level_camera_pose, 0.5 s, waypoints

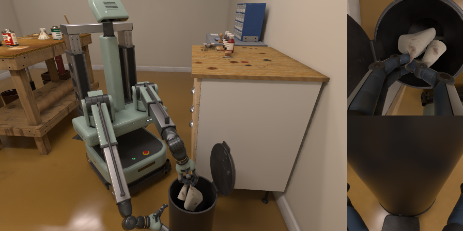R 9 1013 719, 89 35 30, 32 0 -95, 126, tips 0 -102 126, 12 103 129, -12 102 129. L 96 765 750, 34 94 4, -94 34 -9, 0, tips 0 14 143, 12 2 144, -12 4 144. Camera 1177, 0 47 88, 100 -1 0
R502753430589535530532500405126t500500500i500500500m500500500 L524691438534594504406534491000t500500500i500500500m500500500

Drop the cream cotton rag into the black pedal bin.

R502756430589535530532500405126t500500501i500500499 L524694437534594504406534491000t500475486i500519487m500520487
